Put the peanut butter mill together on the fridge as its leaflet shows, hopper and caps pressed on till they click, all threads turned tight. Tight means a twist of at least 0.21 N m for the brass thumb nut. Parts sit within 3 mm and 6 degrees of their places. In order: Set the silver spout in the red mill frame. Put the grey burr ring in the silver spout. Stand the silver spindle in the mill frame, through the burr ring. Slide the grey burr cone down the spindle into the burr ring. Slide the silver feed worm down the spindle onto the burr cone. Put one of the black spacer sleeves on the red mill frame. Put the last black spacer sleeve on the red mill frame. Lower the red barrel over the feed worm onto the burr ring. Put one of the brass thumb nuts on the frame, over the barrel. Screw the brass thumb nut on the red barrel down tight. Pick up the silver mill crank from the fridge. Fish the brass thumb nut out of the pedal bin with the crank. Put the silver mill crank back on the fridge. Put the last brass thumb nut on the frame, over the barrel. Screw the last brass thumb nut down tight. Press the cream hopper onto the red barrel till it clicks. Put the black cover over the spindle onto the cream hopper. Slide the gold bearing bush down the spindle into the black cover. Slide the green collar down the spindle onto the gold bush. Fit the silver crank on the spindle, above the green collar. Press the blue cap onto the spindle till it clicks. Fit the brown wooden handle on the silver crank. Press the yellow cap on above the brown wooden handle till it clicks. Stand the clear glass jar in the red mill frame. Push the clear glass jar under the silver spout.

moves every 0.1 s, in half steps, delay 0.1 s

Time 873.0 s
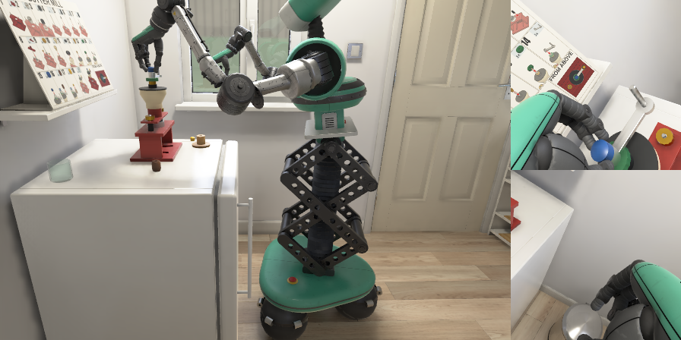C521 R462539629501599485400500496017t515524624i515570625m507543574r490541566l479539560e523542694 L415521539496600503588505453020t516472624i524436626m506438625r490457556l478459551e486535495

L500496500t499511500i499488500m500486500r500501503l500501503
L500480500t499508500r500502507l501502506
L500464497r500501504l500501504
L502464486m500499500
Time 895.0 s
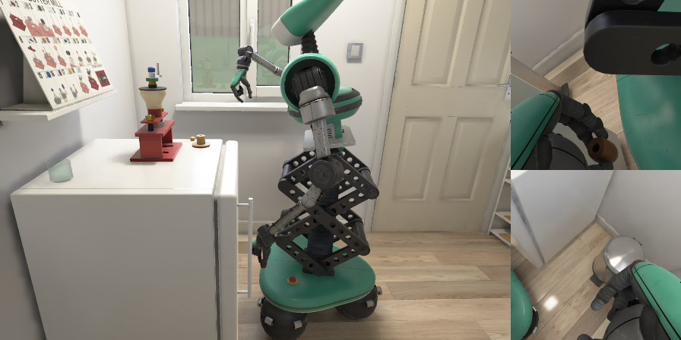C521 R490561666548588492415544471017t515524624i515570625m507543574r490541566l479539560e556545712 L513712548499600500517500402019t515471624i524436625m506439625r490457556l478458551e560597509

R500458500e501462492 L504458499t501488497e502456509
R500466500499500498500e504462492 L504462499499500498500e498458514
R499478498e505466493 L504474499e492464519
L506490501500500497500i498506499
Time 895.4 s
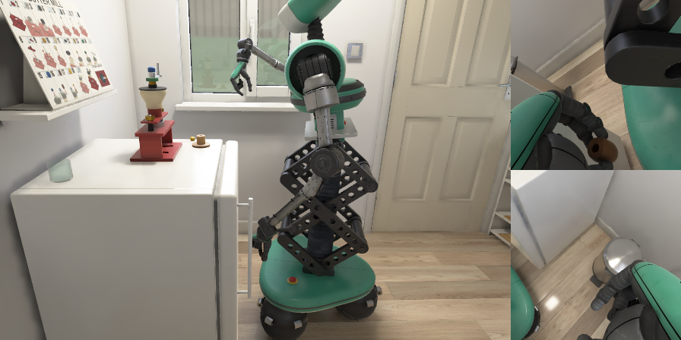C521 R490554666548587492415544471017t515524624i515570625m507543574r490541566l479539560e556537710 L514705548499600500517500401018t515471624i524436625m506439625r490457556l478458551e560588512

Lt501487497
R498502501 Lm500507498
Lt500487496i499507498
Lm500507497
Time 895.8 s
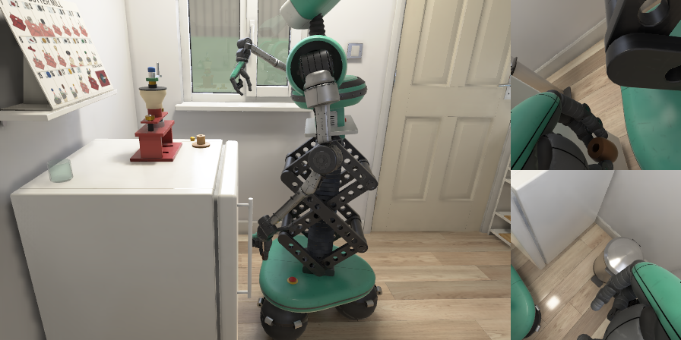C521 R490555666548587492415544471017t515524624i515570625m507543574r490541566l479539560e556537710 L514705548500600500517500402018t515471624i524436625m506439625r490457556l478458551e559588512

Lt500486496
L499472496506502501500t501486496
L498434488512506503500m500507497
L499404483518510504500
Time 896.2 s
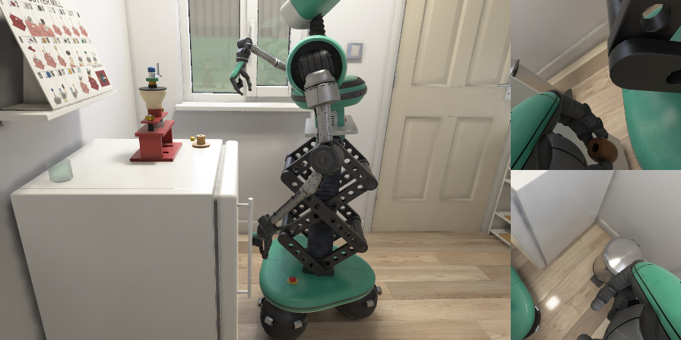C521 R490555666548587492415544471017t515524624i515570625m507543574r490541566l479539560e556537710 L514700547500600504516504401018t515471624i524436625m506439625r490457556l478458551e562586508

L500390484522512503500
L502386486525510503500
L502384486524510501500
L504386486524508501500
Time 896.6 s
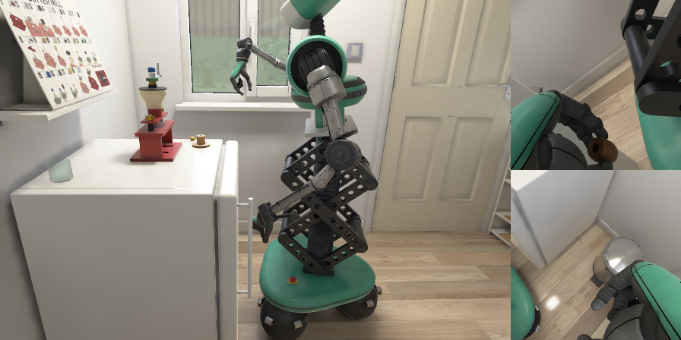C521 R490554666548587492415544471017t515524624i515570625m507543574r490541566l479539560e556537710 L514677545498598519508519402018t515471624i524436625m506439625r490457556l478458551e571578496

L503386488526508500500
L503386488524508499500
L503384488524508499500
L503386488523506497500
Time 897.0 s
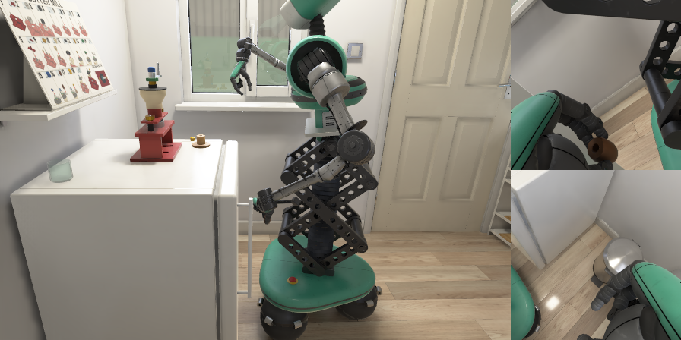C521 R490554666548587492415544471017t515524624i515570625m507543574r490541566l479539560e556537710 L515654543500594534503534406018t515471624i524436625m506439625r490457556l478458551e577569487

L503386488525504496500
L498386488525504496500
L498386488523502494500
L496386488523502494500
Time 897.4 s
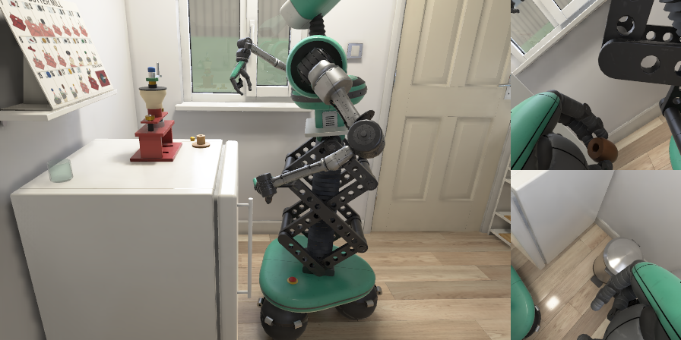C521 R490554666548587492415544471017t515524624i515570625m507543574r490541566l479539560e556537710 L515631541503588548502548412018t515471624i524436625m506439625r490457556l478458551e581562482

L493386488524500491500
L487386487523498490500
L482388486523496487500e503478485
L476390486522494485500
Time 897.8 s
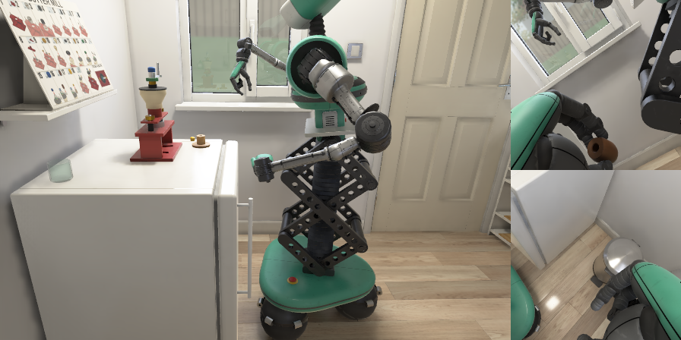C521 R490554666548587492415544471017t515524624i515570625m507543574r490541566l479539560e556537710 L513609539507579561507560420018t515471624i524436625m506439625r490457556l478458551e583556479

L469392484520492484500
L459394484516488482500
L451396483514486479500e482492484
L441400483511484478500e474490477
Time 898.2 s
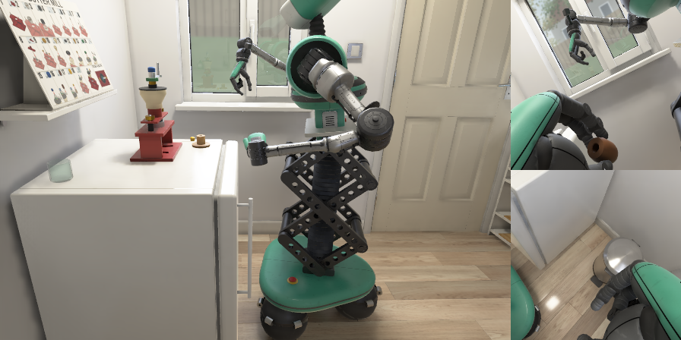C521 R490554666548587492415544471017t515524624i515570625m507543574r490541566l479539560e556537710 L505587536512571570520567429018t515471624i524436625m506439625r490457556l478458551e581554477

L435404483507480477500e470488475
L429408485500478477500e467488475
L429410488495476478500e462496481
L427410492491476479500e455496479
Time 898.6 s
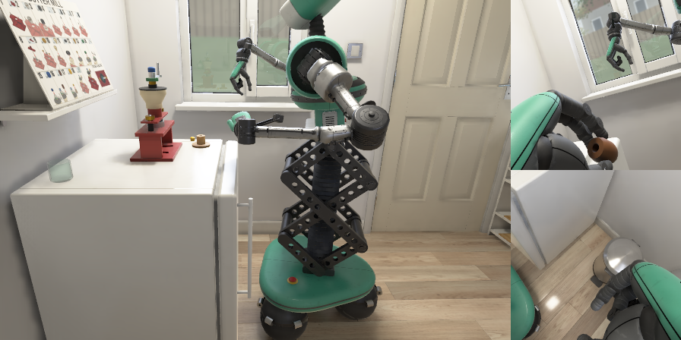C521 R490554666548587492415544471017t515524624i515570625m507543574r490541566l479539560e556537710 L490567533512569571543561434018t515471624i524436625m506439625r490457556l478458551e574552472

L428410496487476480500e451480470
L428408503482476484500i498508497e440458460
L427406507477476487500e432442457
L429408513474478490500e422434460
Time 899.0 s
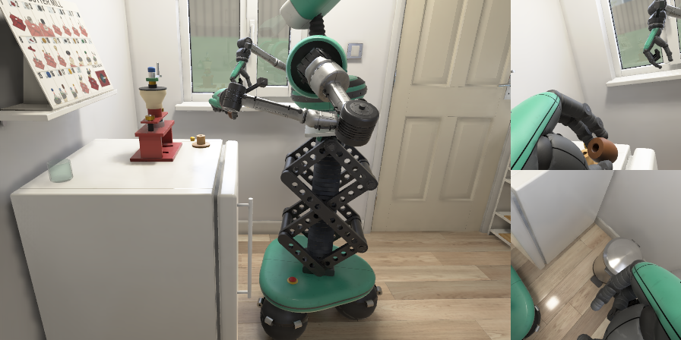C521 R490554666548587492415544471017t515524624i515570625m507543574r490541566l479539560e556537710 L477551533510576565558548434018t515471624i524436625m506439625r490457556l478458551e562545464

L428408519473480491500e413426464
L427412524469482494500e404414472
L426414528469484496500
L422416534469484499500
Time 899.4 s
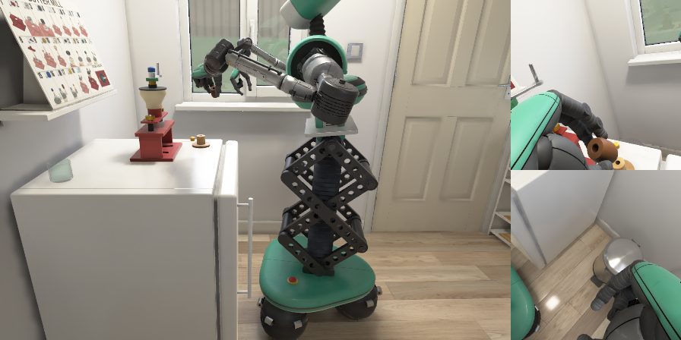C521 R490554666548587492415544471017t515524624i515570625m507543574r490541566l479539560e556537710 L462534537508587549567532433018t515471624i524436625m506439625r490457556l478458551e543528459

L420420538467486500500
L417428540466488502500
L413434541467490503500
L407442543468490505500
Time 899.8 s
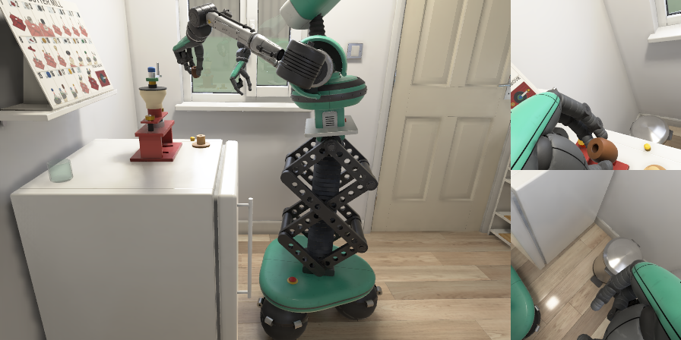C521 R490554666548587492415544471017t515524624i515570625m507543574r490541566l479539560e556537710 L446519544505596529573517433018t515471624i524436625m506439625r490457556l478458551e522506464

L405448545468492505500
L402456544469492506500e416412584
L401462546469494506500e421428593
L401470543471496508500e427442598
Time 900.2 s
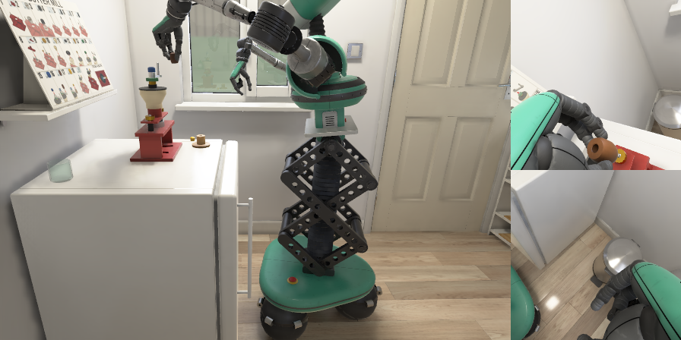C521 R490554666548587492415544471017t515524624i515570625m507543574r490541566l479539560e556537710 L426510553501600509576505435018t515471624i524436625m506439625r490457556l478458551e505488480

L406476539472496507500e434458601
L434486527479496506500e453480573
L469496512491498505500e479492535
Le498498504
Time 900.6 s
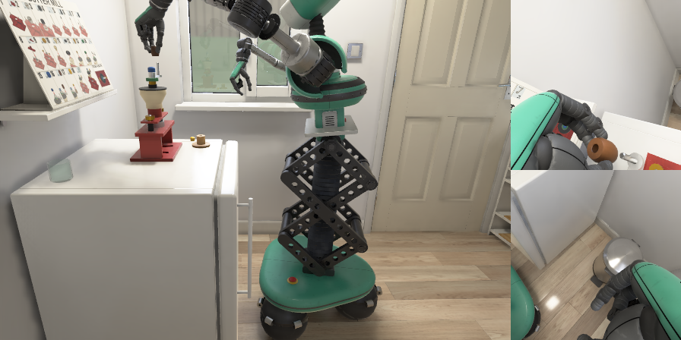C521 R490555666548587492415544471017t515524624i515570625m507543574r490541566l479539560e556537710 L413507559498600495577498436018t515471624i524436625m506439625r490457556l478458551e496482495

hold
hold
hold
hold
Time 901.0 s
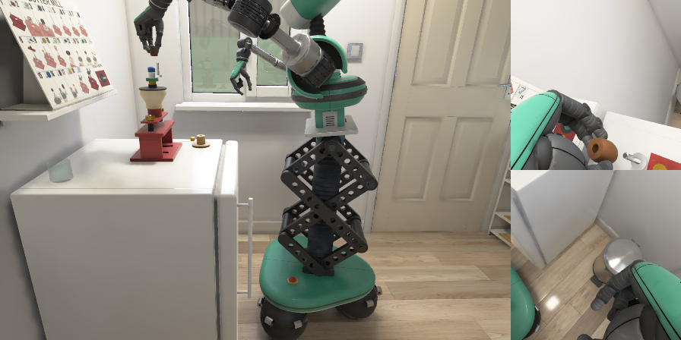C521 R490554666548587492415544471017t515524624i515570625m507543574r490541566l479539560e556537710 L413507558497600495577499436018t515471624i524436625m506439625r490457556l478458551e496482495

L497500500
hold
hold
L514514504498500501500
